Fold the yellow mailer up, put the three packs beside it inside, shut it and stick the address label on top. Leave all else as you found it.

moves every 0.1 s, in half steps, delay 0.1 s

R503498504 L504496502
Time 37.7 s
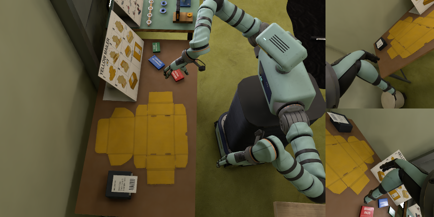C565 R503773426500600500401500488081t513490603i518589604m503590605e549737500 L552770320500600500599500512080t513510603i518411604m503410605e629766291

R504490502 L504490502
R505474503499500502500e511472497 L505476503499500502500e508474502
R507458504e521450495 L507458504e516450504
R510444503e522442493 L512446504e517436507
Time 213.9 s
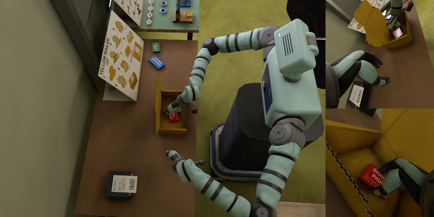C565 R497838404500600500402500482048t512508604i517568605m503569605e551790478 L497804332500600500557500418040t513487604i518434605m504434605e570760272

hold
R502498504
hold
hold
hold
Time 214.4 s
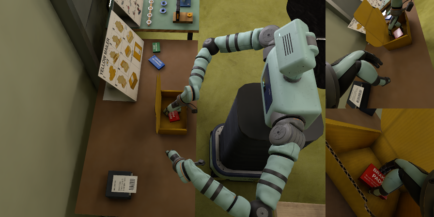C565 R497838405500600500402500482049t512508604i517568605m503569605e551790478 L497804332500600500557500418040t513487604i518434605m504434605e570760272

Rt501517498i500489499m500494499
Rt500501500i500499500m500499500
Rt500499500i500501500m500501500
Rt500499500i500502500m500502500
R502496502t500499500i500502500m500502500
Rt500499500i500502500m500503500
Rt500493500i500508500m500508500
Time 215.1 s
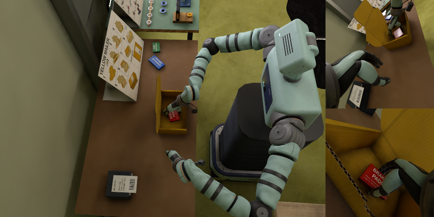C565 R497838405500600500402500482055t512504604i517571605m503572605e551790478 L497804332500600500557500418040t513487604i518434605m504434605e570760272

hold
Rt500496500m500504500
Rt501500500
R502472502t501500500i500502500m500501500
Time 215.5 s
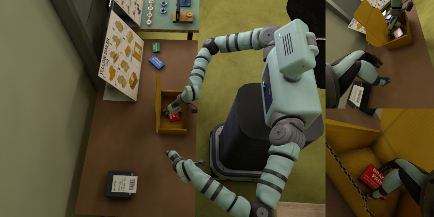C565 R497838405500600500402500482068t512498604i517579605m503579605e551790478 L497804332500600500557500418040t513487604i518434605m504434605e570760272

R502430502e482464507
R505404508
R507398520m500501500
R515414543
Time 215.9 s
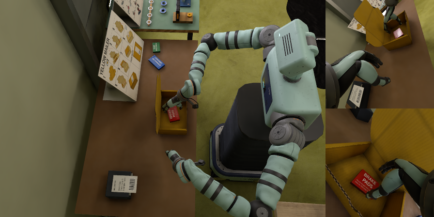C565 R498820407499600500402499482069t513498604i517580605m503580605e548781481 L497804332500600500557500418040t513487604i518434605m504434605e570760272

R525442572500498500500
R533466592
R533480600500498498500
R534488602502496498500
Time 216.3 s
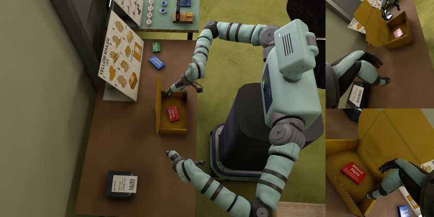C565 R504811425499600499402499481070t513498604i517580605m503580605e555775499 L497804332500600500557500418040t513487604i518434605m504434605e570760272

R532492602
R521492601500492498500
R511492599500482498500
R495496595502472498500
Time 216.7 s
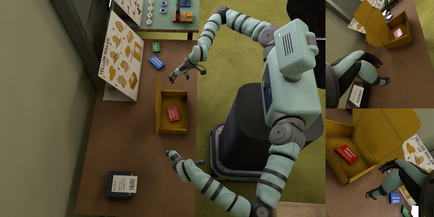C565 R508810447500600500404500473070t513498604i517580605m503580605e570770517 L497804332500600500557500418040t513487604i518434605m504434605e570760272

R478496586500466500500
R464500581500466500500
R452506580500470500500
R444514578500474500500
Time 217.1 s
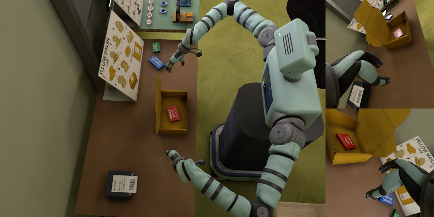C565 R500811465500600500413500450070t513498604i517580605m503580605e578766523 L497804332500600500557500418040t513487604i518434605m504434605e570760272

R442522578502482502500
R439526577502488502500
R439528577502490502500
R437530575502490502500
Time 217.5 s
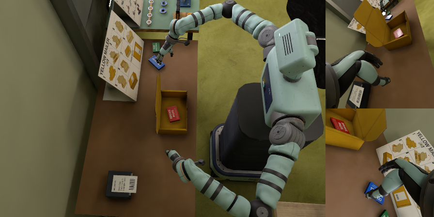C565 R486817483500600499420500440070t513498604i517580605m503580605e574770519 L497804332500600500557500418040t513487604i518434605m504434605e570760272

R437530573502490502500
R454522556502492502500
R482508523
hold
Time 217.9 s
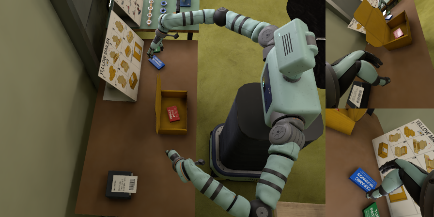C565 R476822494500600499423499436070t513498604i517580605m503580605e565774512 L497804332500600500557500418040t513487604i518434605m504434605e570760272

hold
hold
hold
hold
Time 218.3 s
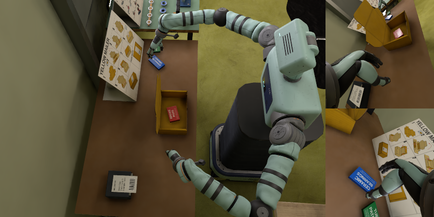C565 R476822494500600500423500436070t513498604i517580605m503580605e566774512 L497804332500600500557500418040t513487604i518434605m504434605e570760272

R500498498
hold
hold
hold
R503526490
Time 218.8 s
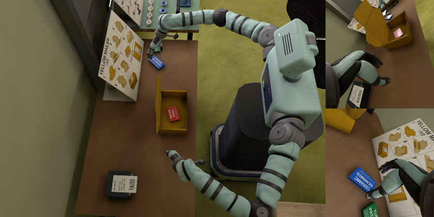C565 R476822494500600500423500436070t513498604i517580605m503580605e565774512 L497804332500600500557500418040t513487604i518434605m504434605e570760272

R501554482
R499560484
R501554490
R502540494
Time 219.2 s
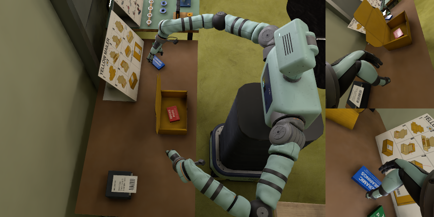C565 R476833491500600500423500436070t513498604i517580605m503580605e564780508 L497804332500600500557500418040t513487604i518434605m504434605e570760272

R504526498
R504512500
R502502500
hold
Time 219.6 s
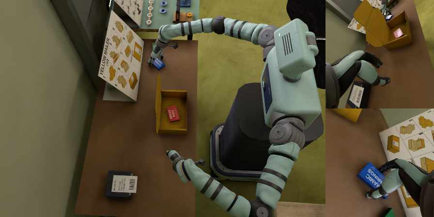C565 R476839491500600500423500436070t513498604i517580605m503580605e564782506 L497804332500600500557500418040t513487604i518434605m504434605e570760272

Rt500504500i500497500m500497500
Rt500509500i500492500m500491500
Rt500513500i500488500m500488500
Rt499513500i500488500m500488500
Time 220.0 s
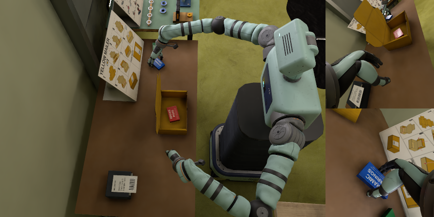C565 R476839491500600500423500436054t513506604i517573605m503572605e564782506 L497804332500600500557500418040t513487604i518434605m504434605e570760272

Rt499512500i500488500m500488500
Rt499500500i500497500m501500500
Rt501512499i500494499m500497499
Rt502526495i500488498m500494498
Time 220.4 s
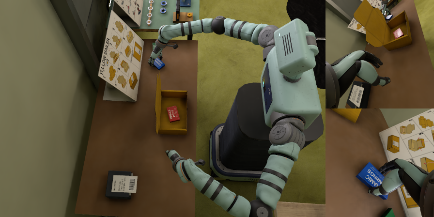C565 R476839491500600500423500436047t513509605i517567605m504568605e564782506 L497804332500600500557500418040t513487604i518434605m504434605e570760272

Rt503533491i500482496m500490497
Rt503532492
Rt503532491i500479495m500487497
hold
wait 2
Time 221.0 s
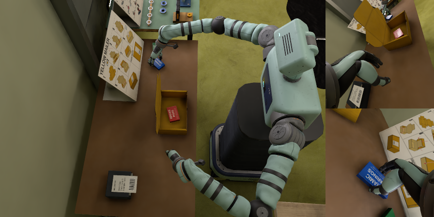C565 R476839491500600500423500436044t513511605i518567605m503568605e564782506 L497804332500600500557500418040t513487604i518434605m504434605e570760272

hold
R504494500
hold
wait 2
R515452487
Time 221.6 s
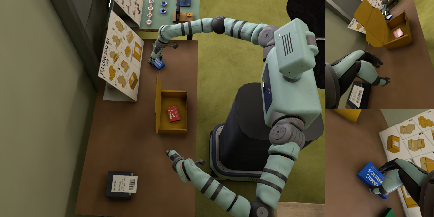C565 R476839491500600500423500436044t513511605i518567605m503568605e564782506 L497804332500600500557500418040t513487604i518434605m504434605e570760272

R530410472
R547408458500504500500
R560424443500508498500e537454545
R567438435498512498500e535456538
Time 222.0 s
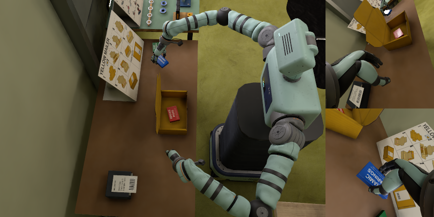C565 R485821482499600501421500439044t513511605i518567605m503568605e572773517 L498804332500600500557500418040t513487604i518434605m504434605e570760272

R571448431498512498500e530462530
R571454425498512498500
R566462419498516498500
R556478412500518500500
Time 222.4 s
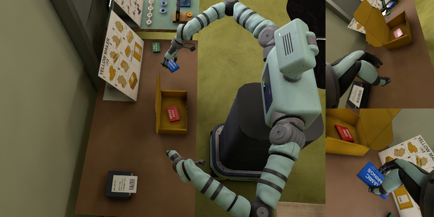C565 R500812465500600500415500448044t513511605i518567605m503568605e578766522 L497804332500600500557500418040t513487604i518434605m504434605e570760272

R541492403500520500500
R520500394498522498500
R502502392498520498500
R490500390498518500500
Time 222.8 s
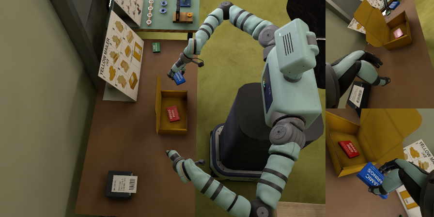C565 R504812442500600500407500462044t513511605i518567605m503568605e566770514 L497804332500600500557500418040t513487604i518434605m504434605e570760272

R484498393500518500500
R482496393500518500500
R482498393500516502500
R483514399500516502500
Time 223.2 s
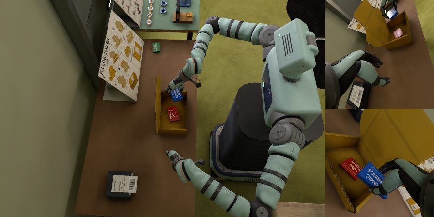C565 R500812418500600501403500475044t513511605i518567605m503568605e551774493 L497804332500600500557500418040t513487604i518434605m504434605e570760272

R485536411498514500500
R492566444498508500500
R498586478
R502576498
